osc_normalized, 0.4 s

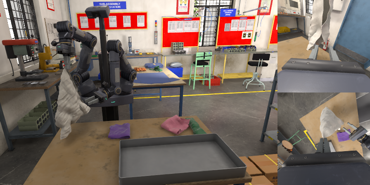R 528 -157 487, 24 0 -97, -91 34 -22, 2. L 426 -89 230, 56 -82 -16, -81 -57 10, 36. Base. Camera 1581 164 665, -95 7 -32, 9 100 -3

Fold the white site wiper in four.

[0.000, -0.003, 0.000, 0.000, 0.000, 0.000, 1.00, 0.099, -0.161, -0.031, 0.000, 0.000, 0.000, 0.35, 0.000, 0.000, 0.000]
